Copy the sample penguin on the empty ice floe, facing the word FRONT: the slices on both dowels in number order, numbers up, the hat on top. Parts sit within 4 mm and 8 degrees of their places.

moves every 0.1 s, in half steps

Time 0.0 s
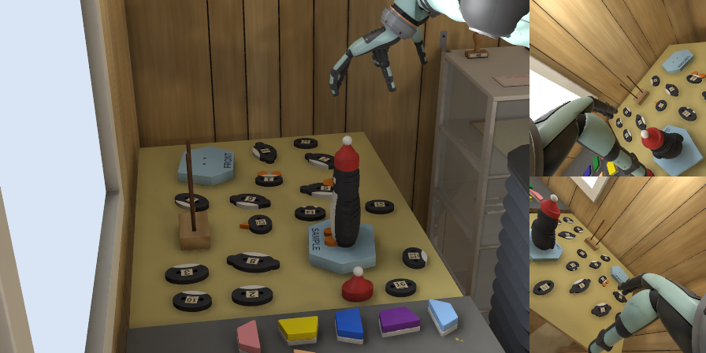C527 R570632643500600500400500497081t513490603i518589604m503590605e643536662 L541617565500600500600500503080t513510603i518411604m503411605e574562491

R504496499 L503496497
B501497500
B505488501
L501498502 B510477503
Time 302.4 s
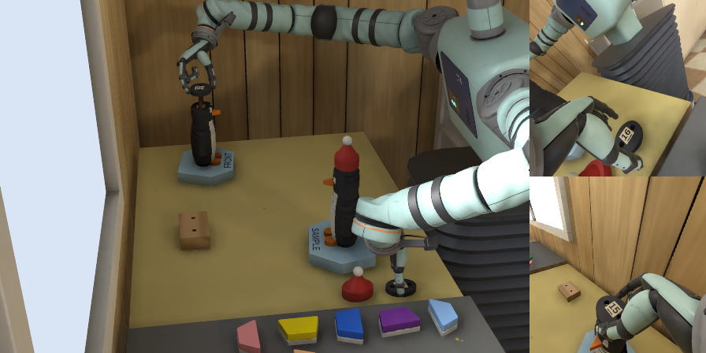C527 R459649656529578444411500455030t513510605i512568606m506537553e536629716 L556695531517598497484500401046t513501604i513421605m505464562e598614482

R502518500500498500500
R502522500500496500500
R502524500500494500500
R500526500500494500500
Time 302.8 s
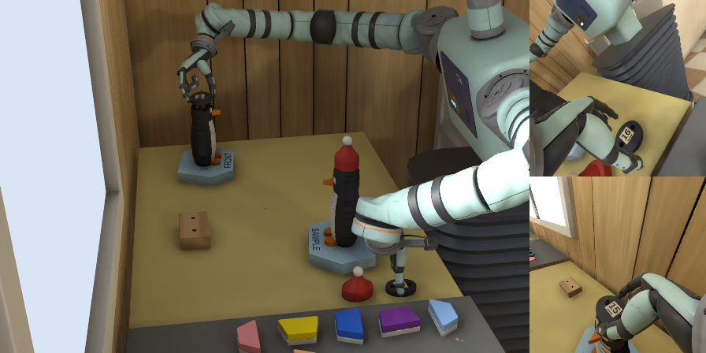C527 R459655656531577445412500452030t513510605i512568606m506537553e535632715 L556695531517598497484500401046t513501604i513421605m505464562e598614482

R500520500
R502512500
R504504500
hold
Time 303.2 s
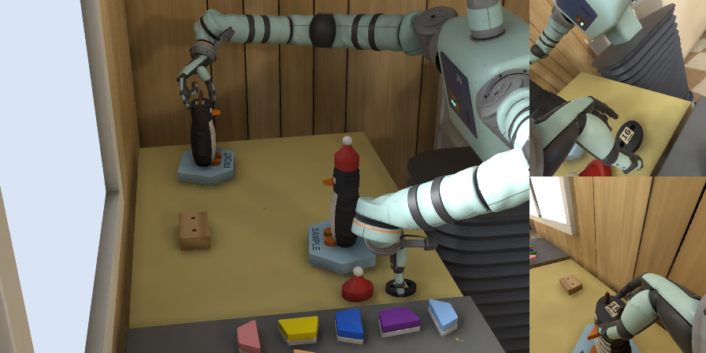C527 R459658656531577445413500451030t513510605i512568606m506537553e535634714 L556695531517598497484500401046t513501604i513421605m505464562e598614482

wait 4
R502498500
hold
hold
Rt501509499i501491499 L502512502t500497500i500503500
R502500502t500503500i500497500 L502522504t500491500i500508500
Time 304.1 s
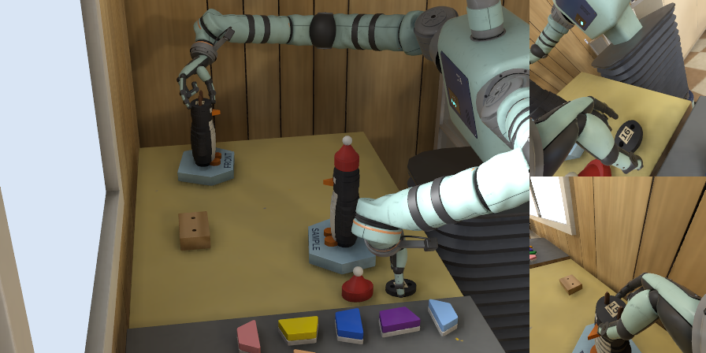C527 R459658656531577445413500451030t513510605i513568606m506537553e535634714 L556696531517598497484500401045t513500604i513422605m505464562e597614481

Rt500499500i500501500 L502518502t500487500i500512500
R502496500t500499500i500501500 L502508502t500488500i500512500
R500494502t500498500i500502500 Lt500499500i500501500
R498490508t500498500i500502500 Lt500496500i500504500
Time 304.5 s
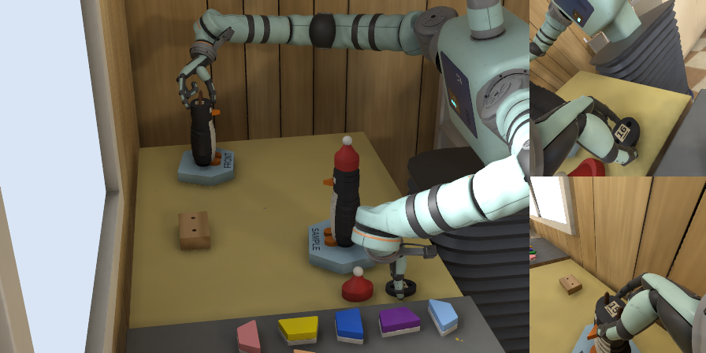C527 R459658656531577445413500451033t513508605i513570606m506537553e535634714 L557699531517598497484500401028t513490604i513433605m505464562e596616481

R492480520t500494500i500505500m500500501 Lt501492499i501508499m500500498
R483470534i500505500m500499505 Lt500489499i501512499m500500497
R477462543m500499506
R473456547m500499506 Lt500489499i501512498m500500497
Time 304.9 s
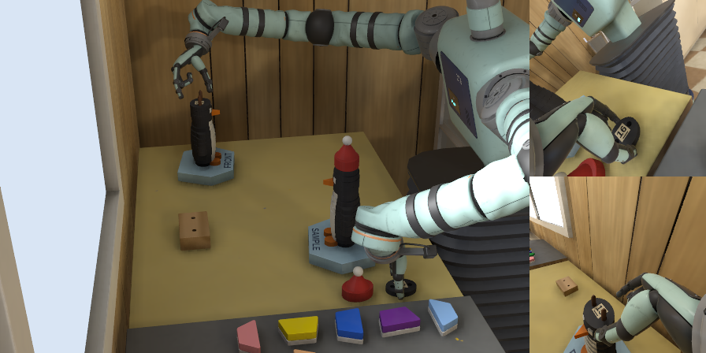C527 R455652663531577445413500451040t513503605i513575606m506536557e532630711 L556699531517598497484500401026t513488604i513435605m505463559e596616481

R481462542m500500505 Lt501488499
R493472532 L502494500t501491499i501508499m500500497
R510484522 L500476500t500495500i500504500
R522492514 L496452500500498502500t500494499m500500498
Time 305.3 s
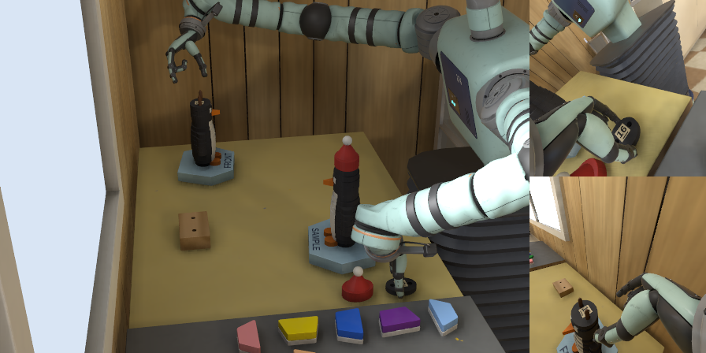C527 R452647670531577445413500451041t513502605i513576606m506536562e531626708 L556697531517598497484500401026t513488605i513435606m505463556e597615481

R518496508 L482428506500488502500i500505499
L462412509500476500500i501506499
R504498500 L436414513500464498500t501493500i501508499
L416428518500454500500t501492499i501509499m500499499
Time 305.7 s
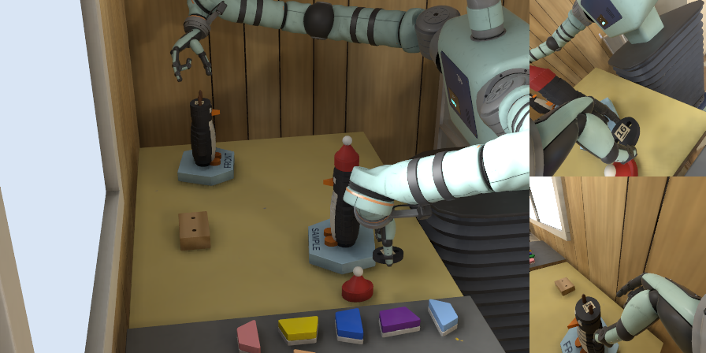C527 R454646671531578445413500451041t513502605i513576606m506536562e532627711 L548680533517599499501499400026t513488604i513435605m505463555e599609482

L401442524502448500500t501490499i500510499
L395454530502446500500t501489499i501510499m500499498
L393470540500450502500t501488498i501512498e436524509
L393488548500452502500e422526516
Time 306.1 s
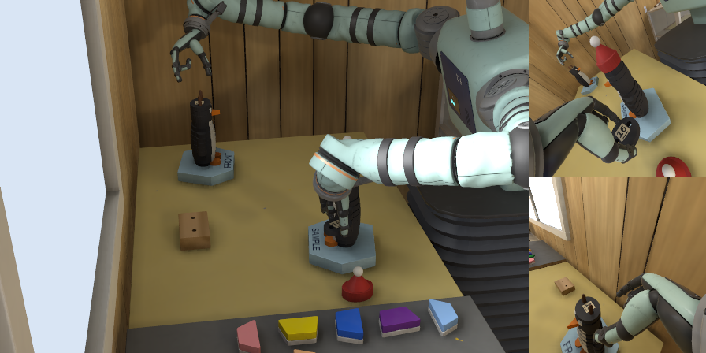C527 R454647671531578445413500451041t513502605i513576606m506536562e532627711 L525671540517598506538499407026t513487604i513435605m505462553e589613483

L397508554500456502500
L403524558500458504500
L409542562500460504500
L419556560500464504500
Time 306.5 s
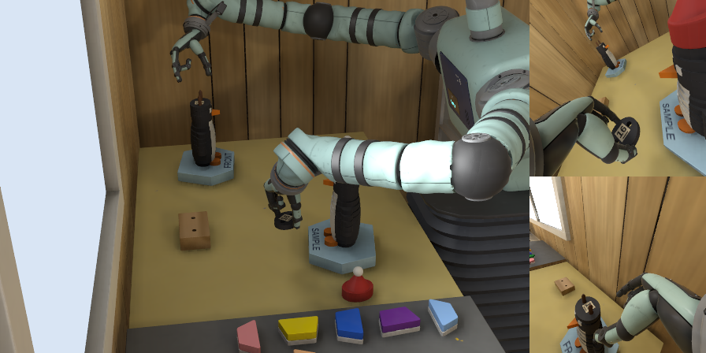C527 R454647671531578445413500451041t513502605i513576606m506536562e532627711 L504676552514598511565499424026t513488604i513435605m505462553e571620489

L435572553500470504500
L451582541500478504500
L471574525500486504500e461540529
L488560512e478530519
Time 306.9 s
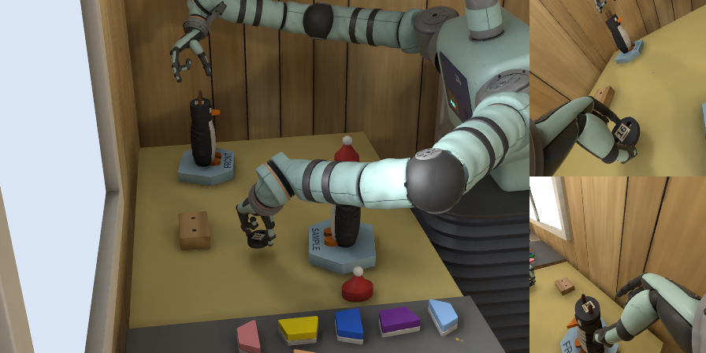C527 R454647671531577445413500451041t513502605i513576606m506536562e532627711 L492692561512598513576499435026t513488604i513435605m505462553e560629496

L498540504500498502500
L502524502
L502510502t501492499i501508499
Lt500495500i500505500
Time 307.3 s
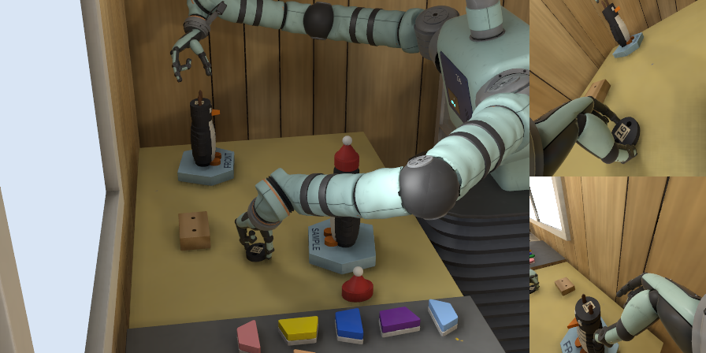C527 R454647671531577445413500451041t513502605i513576606m506536562e532627711 L492699562511598513577500436026t513488604i513435605m505462553e559632498

Lm500500502
Li500505499m500501502
Lm500501502
hold
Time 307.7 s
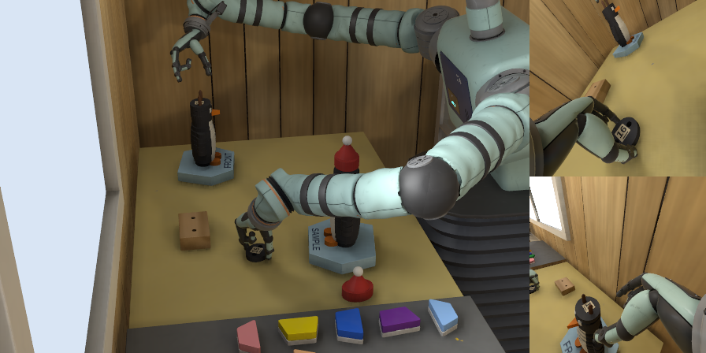C527 R454647671531577445413500451041t513502605i513576606m506536562e532627711 L492699562511599513577500436027t513488605i512435605m505463555e559632498

Lt500497500i500503500
L502498500t500500499i500500501m500499499
Lt500501500i500499500
Lt500502500i500499500
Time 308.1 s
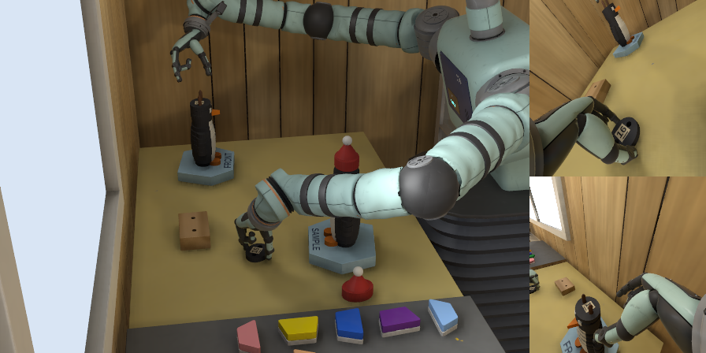C527 R454647671531577445413500451041t513502605i513576606m506536562e532627711 L491699562511599513577500436029t513489604i512434606m505462555e559632498

L502494500t500502500i500498500
L502490500t500503500i500497500
L502478500t500508500i500491500m500501503
L504458500t500509500i500489500m500501505
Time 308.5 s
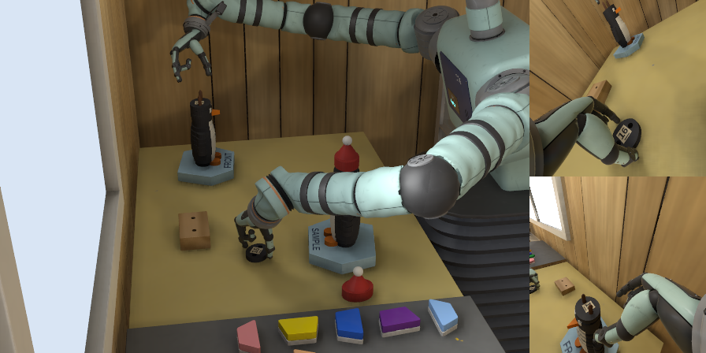C527 R454647671531577445413500451041t513502605i513576606m506536562e532627711 L491697562511599513577500436034t513493604i512430606m505463555e559631497

L504452500502496498500m500501506
L504460500508492494500i501496500m500500505
L502478496516486490500
L502502494524478485500
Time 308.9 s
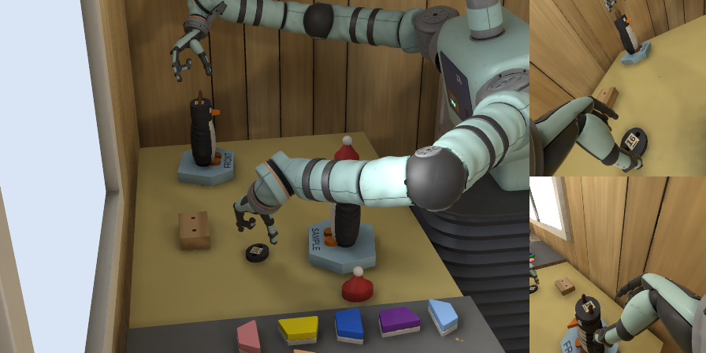C527 R454647671531577445413500451041t513502605i513576606m506536562e532627711 L492689562514597520581501441045t513500604i513421606m505463561e561628496

L504512490532470481500
L508510490540466479500
L506504490542464481500
L504498490542464485500
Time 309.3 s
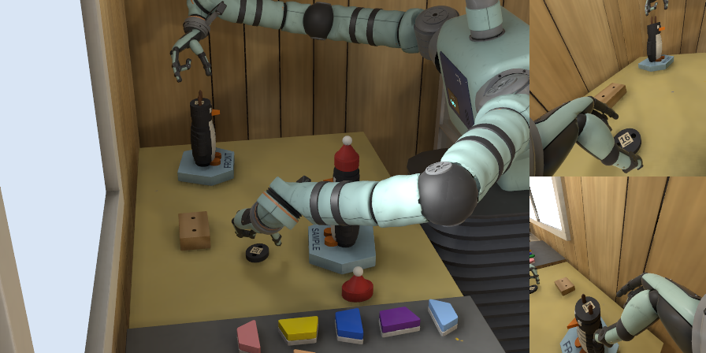C527 R454647671531577445413500451041t513502605i513576606m506536562e532627711 L493691561520584550593500463045t513500604i513421606m505463562e566633493

L500498492540468489500
L498506496532474493500
L496514498520482496500
L498522500510492498500
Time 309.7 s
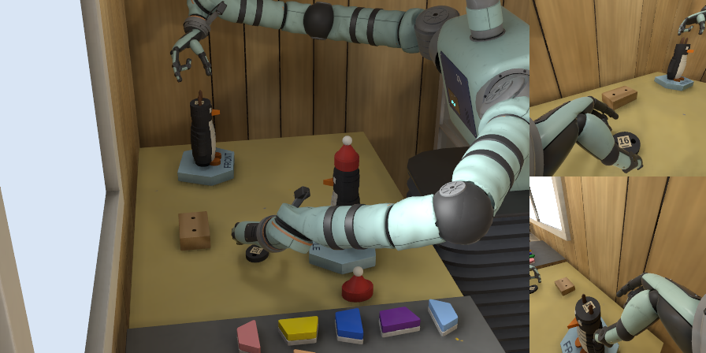C527 R454647671531577445413500451041t513502605i513576606m506536562e532627711 L491692560513569571598500482045t513500604i513421606m505463562e570640491

L502518500504498500500
L502508500
hold
hold
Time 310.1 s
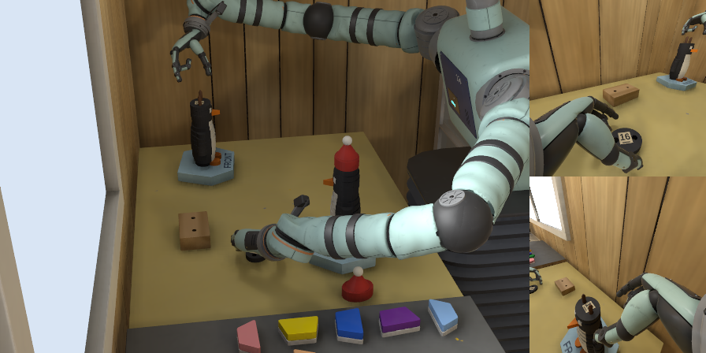C527 R454647671531577445413500451041t513502605i513576606m506536562e532627711 L491695560512567573599500483045t513500604i513421606m505463562e571643491

hold
R492502518500506500500 L502510502t500494500i500504499
R483506540500512500500 L502520502500504500500t500488500i500509499
R489504558500520500500 L502516500t500488500i500511500
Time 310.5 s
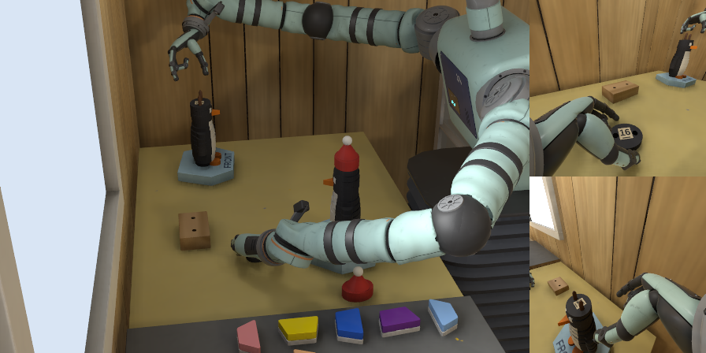C527 R452648677528577443410501457041t513502605i513576606m506536562e532626710 L491698560514567573598500481035t513493604i513428605m505463562e570645492

R498498570500524502500 L502506500t500489500i500512500
R511490562500516502500 L504500502t500499500i500504500
R517488542500508500500 Lt500496500i500507500m500500499
R514492520 Lt501491499i501509499m500500497
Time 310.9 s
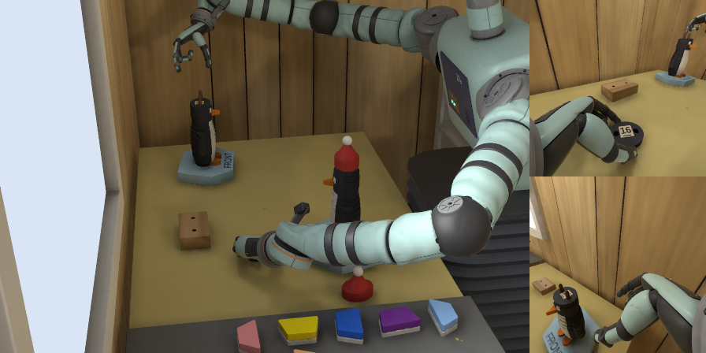C527 R453647689521577440406500467041t513502605i513576606m506536562e537627718 L492699561514567573598500481026t513488605i513435605m505463561e571646493

Lt501490499i501509499
Lt501487498i501511498m500500497
Lt500491499i500508499m500500497
R504496500 Lt500495499i500505499
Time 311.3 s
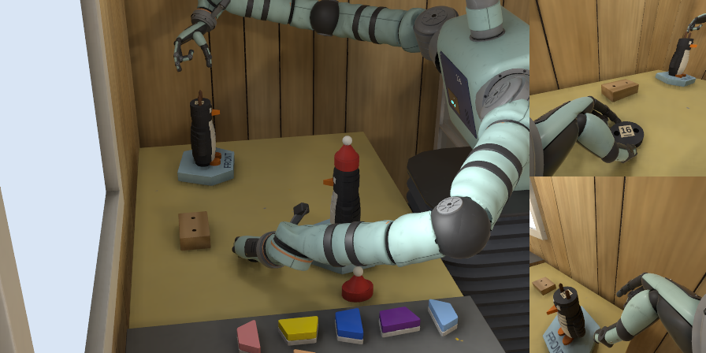C527 R453647689521577440406500467041t513502605i513576606m506536562e537627718 L491699560514567573598500481025t513487604i513436605m505463557e570646493

L502492500m500500497
L500474502
L498452510m500500499e488466498
L489430528502496500500e476446501
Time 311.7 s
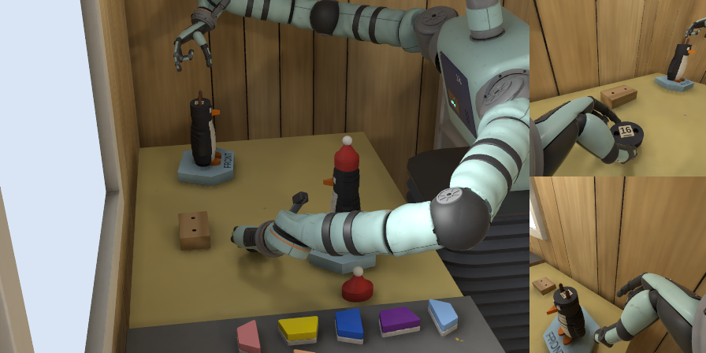C527 R453647689521577440406500467041t513502605i513576606m506536562e537627718 L491692562513567573598500482026t513488604i513436605m505463555e570642492

L481416548500494500500
L473414563500492500500t500493500m500500501
L466420573500490500500
L466432575500490500500t500494500
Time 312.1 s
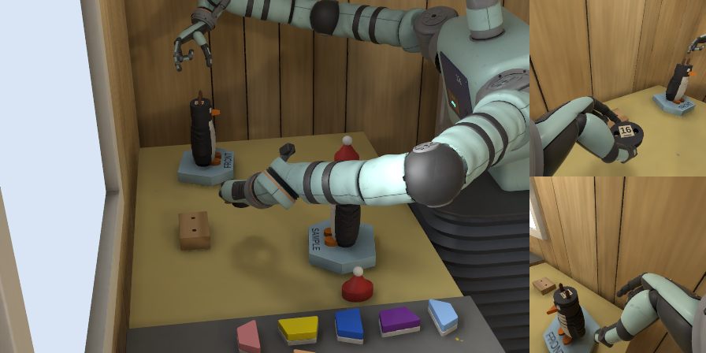C527 R453647689521577440406500467041t513502605i513576606m506536562e537627718 L484675577509567574599500489026t513487605i513435605m505463556e560626496

L470442569500490500500t500493499i501506499
L477452559500492500500t500492499i501508499m500500499
L481460550500492500500t500491499i501509499m500500498e459418563
L485468540500494500500t500492499i501507499
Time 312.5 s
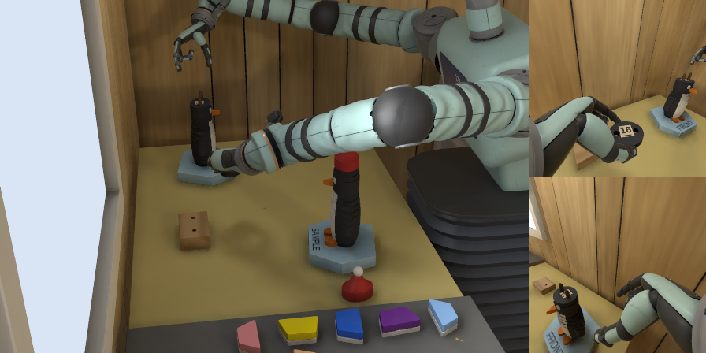C527 R453647689521577440406500467041t513502605i513576606m506536562e537627719 L478666589504567574600500494025t513487604i513436605m505463555e550608509

L487470534498494502500t500494499
L481466546500492502500t500495500i500505500
L473456561498490500500t500494500m500500501
L464452577498488500500t500492499i500507499
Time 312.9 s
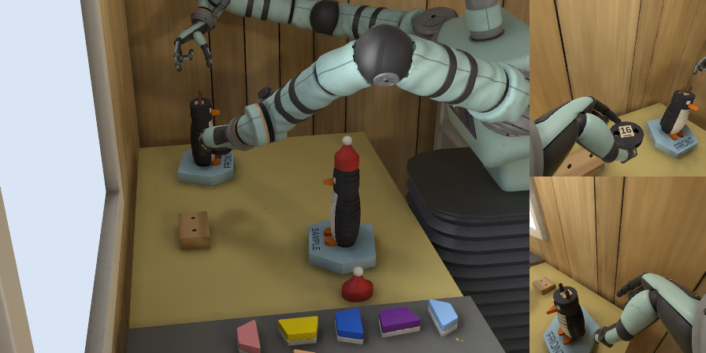C527 R453647689521577440406500467041t513502605i513576606m506536562e537627719 L473658601500567574600500500026t513487605i513435605m505463555e545590527

L458448589500486502500t500491499i501508499
L454450595500486500500t500491499i501510499m500499499
L454454597500486500500t501490499m500499498
L454458599500486502500t501488498i501511498
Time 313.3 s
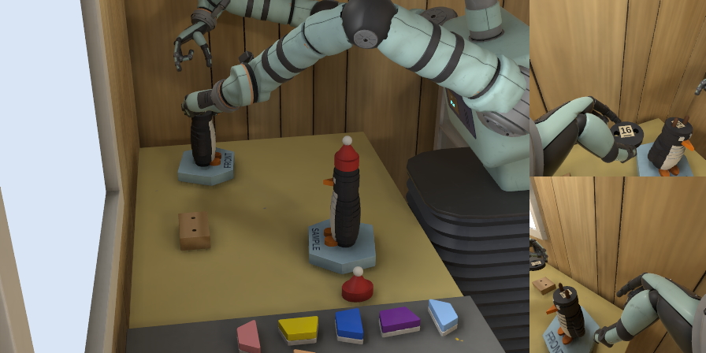C527 R453647689521577440406500467041t513502605i513576606m506536562e537627719 L462648622493567574600500510025t512487605i513436606m505462554e542583552

L454462599500486502500
L460472593500488500500i501511498
L468482583500490500500
L483494560502492500500
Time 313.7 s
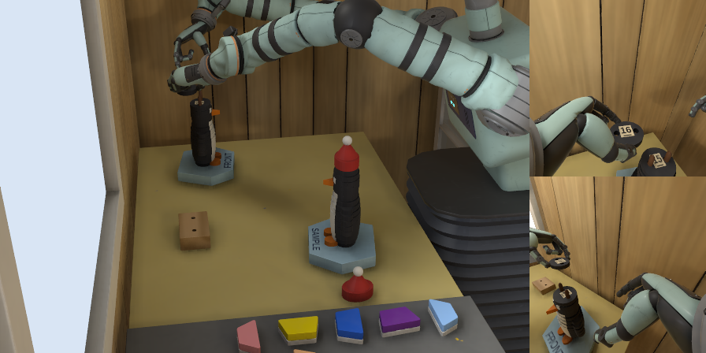C527 R453647689521577440406500467041t513502605i513576606m506536562e537627719 L453643641487568573598500517025t512487604i513436605m505462553e540589571

L497502538
L504502518t501491499i501510499
Lt500494499i500506499e494516504
L504498498500498502500t500495500i500505500m500500501
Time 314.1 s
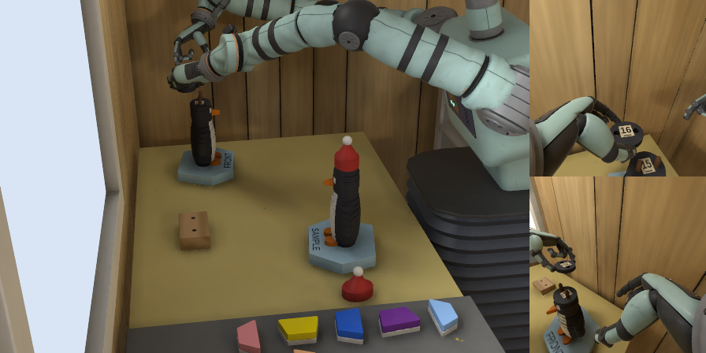C527 R453646689521577440406500467041t513502605i513576606m506536562e537627719 L453644645486567573598500519026t512487604i513435605m505462553e540592576

Lm500501502
L504500498
hold
hold
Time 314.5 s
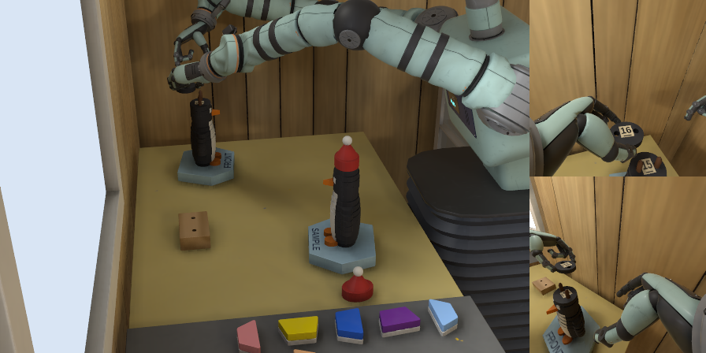C527 R453647689521577440406500467041t513502605i513576606m506536562e537627719 L453644645485567573598500519025t512487605i512435606m505463555e541592577

L506496496
R506494496 L508496494
hold
R504496496
hold
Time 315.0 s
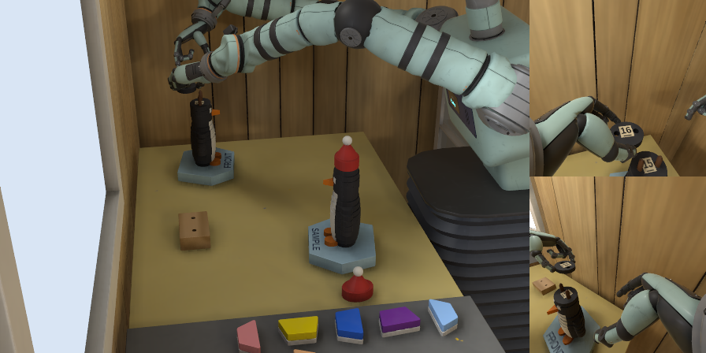C527 R453646689521577440406500467041t513502605i513576606m506536562e537627719 L453644645485567573598501519025t512487605i512435606m505463555e541591577

hold
hold
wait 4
R504496500 L504498500
R504496506 L504498504 B500503500
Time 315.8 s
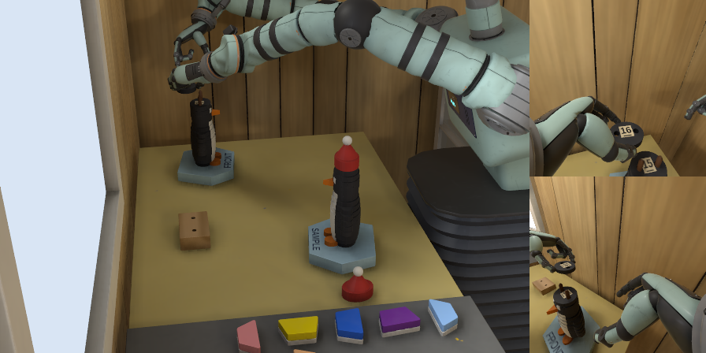C527 R453646689521577440406500467041t513502605i513576606m506536562e537627719 L453644645485567573598500519025t512487605i512435606m505463555e541591577

R504496512 L504496512 B500507500
R504496512 L504496512 B500509500
R504494510 L504496510 B500509500
R504496510 L502496510 B500507500
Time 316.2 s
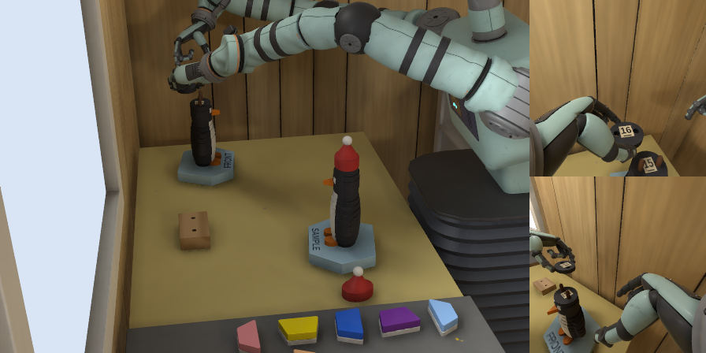C527 R453646689521577440406500467041t513502605i513576606m506536562e537626714 L453644644485567573598500519025t512487605i512435606m505463555e541593575

L504498508 B500504500
hold
hold
R504496498
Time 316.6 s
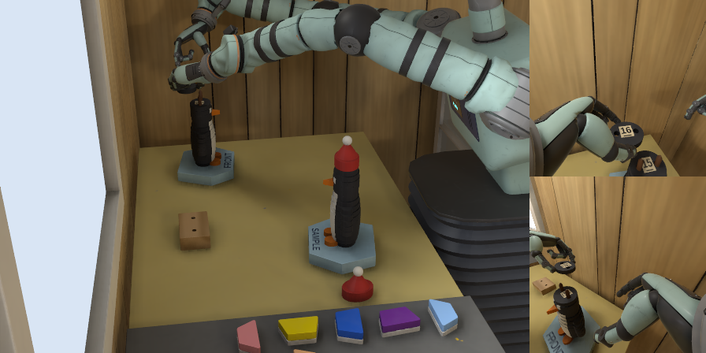C527 R453647689521577440406500467041t513502605i513576606m506536562e537626713 L453644645485567573598500519025t512487605i512435606m505463555e541594575

hold
hold
hold
hold
hold
